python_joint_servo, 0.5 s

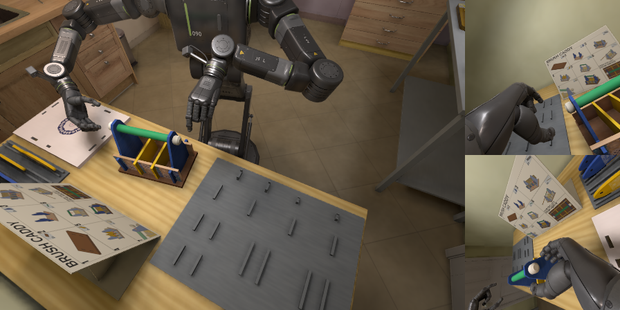R joints 3 78 -18 100 148 -37 36, 442 -308 200, 11 99 1, 81 -9 -58, 58, tips 15 10 124, 22 83 125, 4 83 126, -12 83 122, -27 86 109. L joints 72 37 -75 133 20 -89 83, 446 50 237, 40 -17 -90, -91 6 -42, 39, tips 15 -10 124, 15 -83 125, 6 -44 74, -10 -40 66, -21 -39 60. Torso joints 347. Base. Camera 868 255 720, -56 -12 -82, -19 98 -1
right.servo_j([0.059, 1.363, -0.307, 1.750, 2.589, -0.650, 0.629])
right.gripper.move(0.058)
right.move_thumb(0.015, 0.010, 0.124)
right.move_index(0.022, 0.083, 0.125)
right.move_middle(0.004, 0.083, 0.126)
right.move_ring(-0.012, 0.083, 0.122)
right.move_little(-0.027, 0.086, 0.109)
left.servo_j([1.248, 0.638, -1.306, 2.325, 0.349, -1.559, 1.456])
left.gripper.move(0.039)
left.move_thumb(0.015, -0.010, 0.124)
left.move_index(0.015, -0.083, 0.125)
left.move_middle(0.006, -0.044, 0.074)
left.move_ring(-0.010, -0.040, 0.066)
left.move_little(-0.021, -0.039, 0.060)
torso.move(0.347)
base.move(0.000, 0.000, 0.000)

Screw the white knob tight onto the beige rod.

right.servo_j([-0.067, 1.385, -0.172, 1.757, 2.615, -0.676, 0.620])
right.move_thumb(0.014, 0.010, 0.124)
right.move_index(0.021, 0.084, 0.125)
right.move_little(-0.027, 0.085, 0.109)
left.servo_j([1.249, 0.696, -1.287, 2.359, 0.376, -1.540, 1.445])
left.move_little(-0.021, -0.039, 0.059)
